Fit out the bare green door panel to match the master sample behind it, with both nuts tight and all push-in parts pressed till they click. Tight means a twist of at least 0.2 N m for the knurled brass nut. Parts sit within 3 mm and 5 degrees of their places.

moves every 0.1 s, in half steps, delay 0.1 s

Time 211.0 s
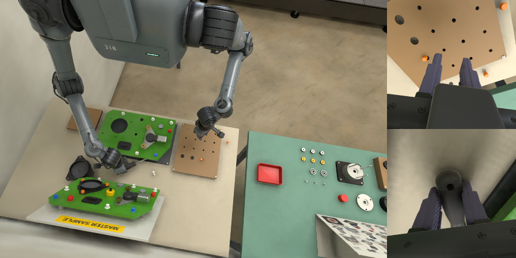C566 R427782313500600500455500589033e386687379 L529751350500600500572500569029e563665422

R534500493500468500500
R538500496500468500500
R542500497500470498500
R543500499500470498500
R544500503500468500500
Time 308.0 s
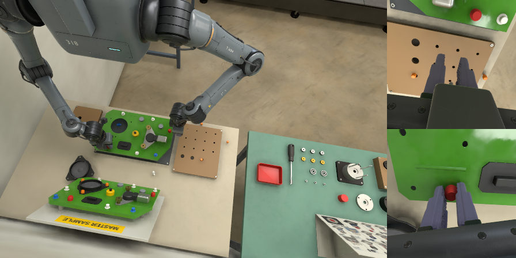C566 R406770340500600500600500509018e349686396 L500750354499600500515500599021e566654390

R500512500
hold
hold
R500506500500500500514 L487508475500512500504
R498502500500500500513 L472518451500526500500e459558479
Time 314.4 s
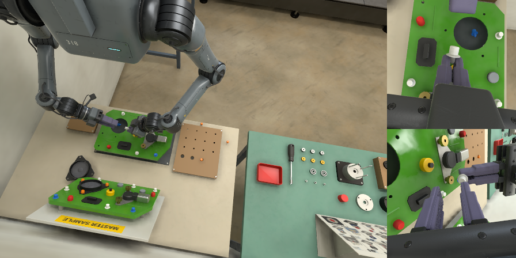C566 R423738359583554488554416493028e352676436 L436745357433573512519501598006e534678402

R507490508499502487500 L494494511
L498498502
R498500498500500500500
R500502500
R509506498
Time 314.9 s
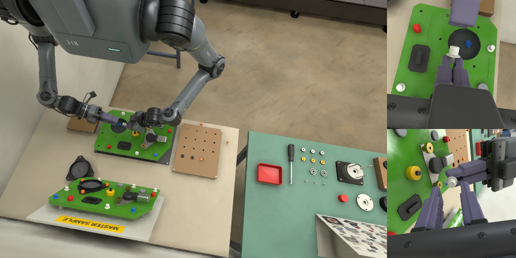C566 R424736361587547486546412493028e352676437 L435744359430571511515500599006e534677404

R524512493502498500500
R532514493
R529512496500498500500
R521510498
R513508499
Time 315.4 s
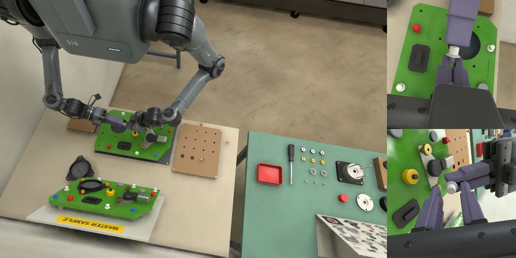C566 R430739360588547488546412493028e356679434 L435744359430571511515500599006e534677404

R506504499
hold
hold
R500500500500500500472
hold
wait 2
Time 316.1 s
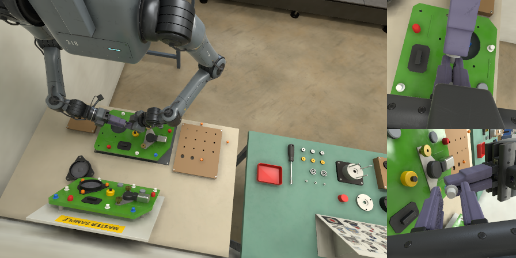C566 R431740359588547488546412493028e357679434 L435744359430571511515500599006e534677404

hold
hold
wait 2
L500500500500500500515
hold
hold
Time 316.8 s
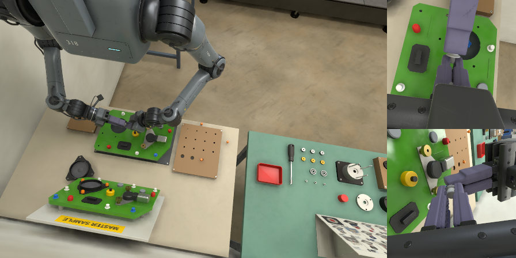C566 R431740359587547488546412493011e357679434 L435744359430571511515500599007e534677404

hold
hold
hold
R490506500500498508500 L510500500
R473514500502496521500 L525502497
R461520502502494531500 L542504495499500494500
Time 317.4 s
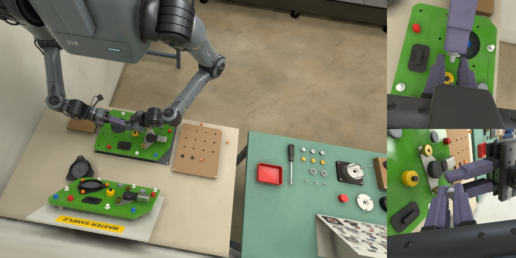C566 R430741360585551489551414493011e355679434 L436744359430571511515500599021e536676404

R457520501501494533500 L557506494497500485500
R459520501501494533500 L571510495495500476500
R459522501499492535500 L581510495496500471500
R457520501499492535500 L585510494496500469500
R455520501501494535500 L588512492495500466500e533476499
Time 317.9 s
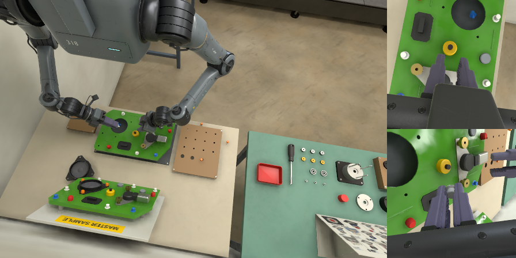C566 R419746360568573494573432497011e350678433 L453746358443582509515500599021e544671403

R455520501501494535500 L588512492495500466500e529476500
R455520501501492533500 L587510494494500468500e529476498
R457520501501492533500 L587510494494500468500
R459520501501494535500 L587508494495500466500
R459522501501494535500 L587508494495500466500
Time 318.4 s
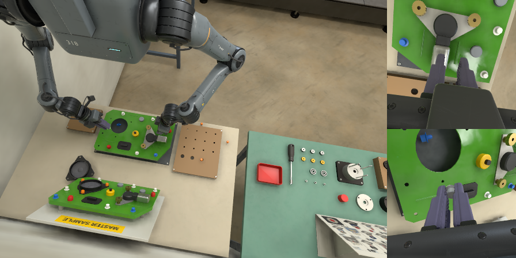C566 R407752360541591498591459502011e347678430 L477749356471596504515500599021e553664403

R459526500501494533500 L586508492494500468500
R461528500501494533500 L575506493496500472500
R465530499501492535500 L558504496496500479500
R473532500500494529500 L533502497499500487500
R485532501500496518500 L514500501
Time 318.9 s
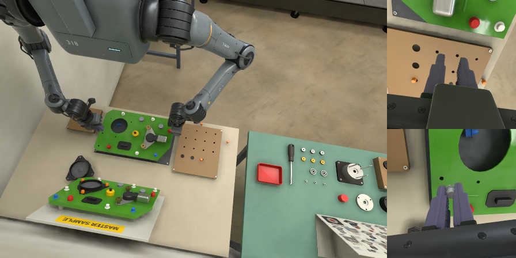C566 R396759360510600500599491508011e344678426 L498750354497600500515500599021e560658401

R491526502500498510500 L502500500500500498500
hold
R500502500
hold
hold
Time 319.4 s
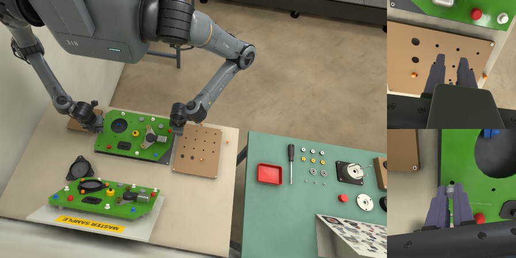C566 R394764360500600500600500510011e338678420 L500750354500600500515500599021e560658400

hold
R500510498
R500518498
R500518498
R500516500
R500514500
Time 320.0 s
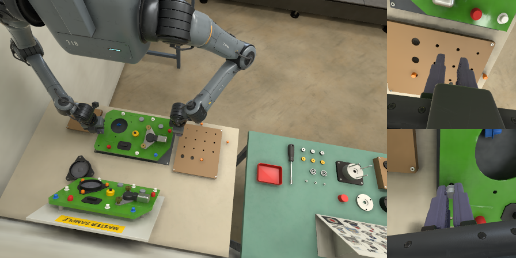C566 R394767360500600500600500510011e338678418 L500750354500600500515500599021e560658400

R500514500
R500514500
R500512498
R500512498
R500512498 L500500500
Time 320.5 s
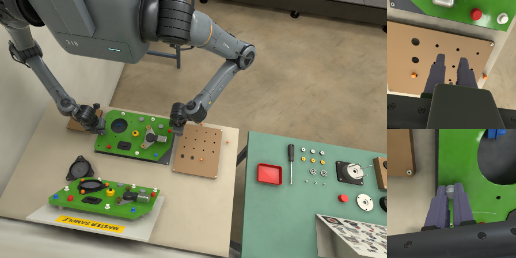C566 R394771360500600500600500510011e337678416 L500750354500600500515500599021e560658400

R500512498498500502500
hold
R500512498500500500500
hold
hold
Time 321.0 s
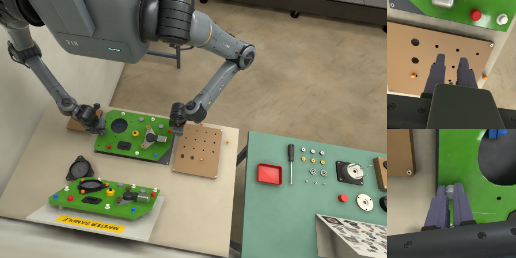C566 R394771360500600500599500510011e337678416 L500751354500600500515500599021e560658400

R500506500500500500514 L502500498500500500495
R498502500500500500512 L496500501
R498500500 L468504507502498500500
L437508515504496499500
L416510519506494499500
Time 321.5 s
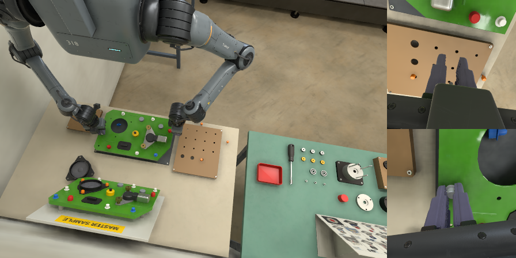C566 R394771360500600500600500510018e337678416 L495751355500600501514499599016e555664402

L405512523508492500500
L400514526508492500500
R500494500 L400514526508492500500
R496470499 L403514524509492498500
R485446501500498500500 L401514524508492500500
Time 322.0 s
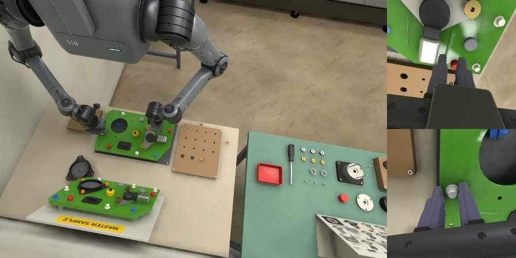C566 R394770360500600500599500510023e337678418 L469755362500600509507491599016e530679405

R459438501500494500500 L399512524506492499500
R435442498500492500500e521488554 L403512524506492499500
R415450498500494500500e523492546 L400514526508492500500
R408458501500494500500e516494530 L401514524508492500500
R405464502502492500500e482488506 L401514524508492502500
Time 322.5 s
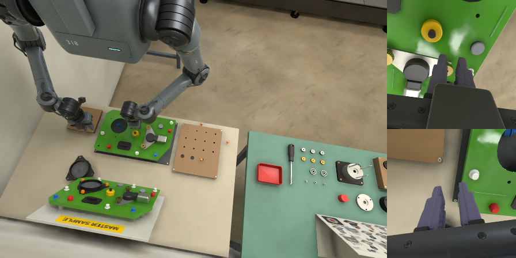C566 R380755360500600499599500515023e340675429 L444758368500599516500484599016e515685400

R405466502502492500500e428466481 L403516524508492502500
R406466499502492500500e390442469 L410526522508494500500
R412468500502494500500e386426468 L421536518506494499500
R434474500502496500500e409430475 L454540513504494501500
R457482501500496500500e438444483 L486538509
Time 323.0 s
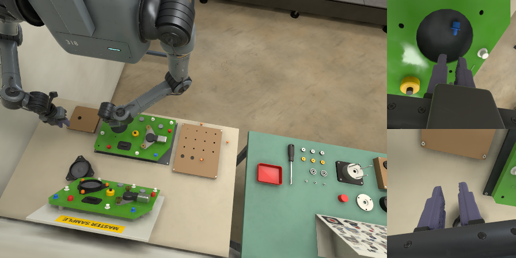C566 R355745360500600500598500522023e321663425 L418765374500597523493477597016e497689389

R480492500e469468491 L503524505
hold
hold
hold
L500500502500498500500
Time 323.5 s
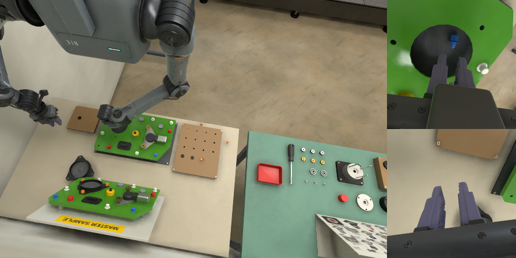C566 R349743360500600500597500523023e312655422 L416770375499597523492477597016e496690385

L497504503
L498532510
L499558514
L502550511
L501530506
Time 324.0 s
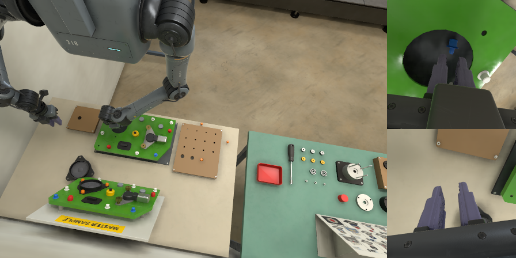C566 R349743360500600500597500523023e313655422 L416777377499597523491477597016e496690382

L499516504
L500510502
hold
hold
hold
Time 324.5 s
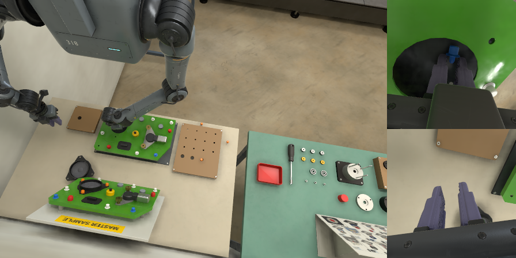C566 R349743360500600500597500523023e313655422 L416782378499597523491477597016e495690379

R500500500500500500504 L500500500500500500484
hold
hold
hold
hold
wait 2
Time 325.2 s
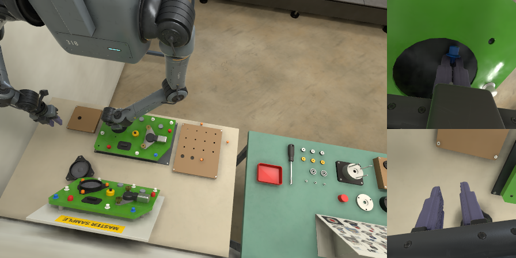C566 R349743360500600500597500523027e313655422 L416782378499597523491477597006e495690379

hold
R516500501500502492500e495494495 L500492500
R545498501500506482500e488490489 L500478500
R567496502501508474500 L500462500
R578496500501510467500 L502446500
R584496501501512465500 L502440498499500504500
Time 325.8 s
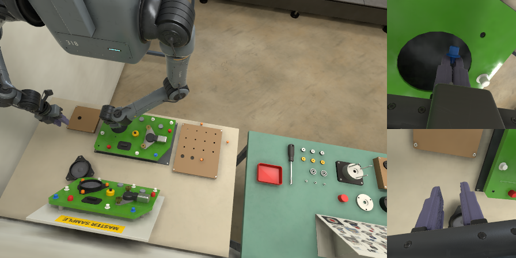C566 R362742360518598500597482517027e313656422 L416773378498597523491477597006e497690384

R581494503501510465500 L501446496497502516500
R582494501501510465500 L507454487495504523500
R582494501501512465500 L516458481492506529500
R582492501501510465500 L523460478491506531500
R580492501501510467500 L526464475493506531500e580484501
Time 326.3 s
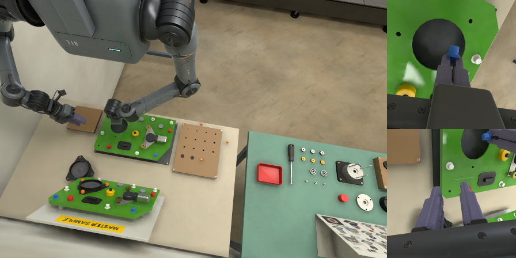C566 R385741361549587498587451507027e320661426 L419760374478596518499482598006e513688387

R580492501501510467500 L527466471493506533500
R580492501501512465500 L531468472493506533500
R580492501501512465500 L531470470493506533500
R578490498501510467500 L531472470493506533500
R576490500501510467500 L531472470491504531500
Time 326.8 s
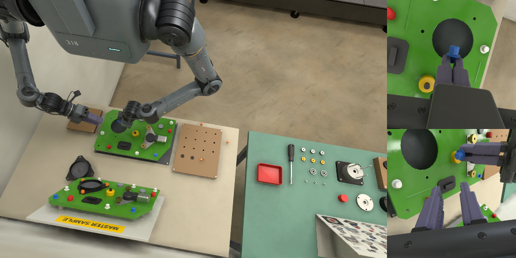C566 R407738361573567493568426498027e330668431 L427751366450586514510490599006e534681385

R578490500501512465500 L533470468491504531500
R569492500500510469500 L531472472493506531500
R555492499501508476500 L528474475494506527500
R533494499501504486500 L518482483496502518500
R512498501499502494500 L506492493498500508500
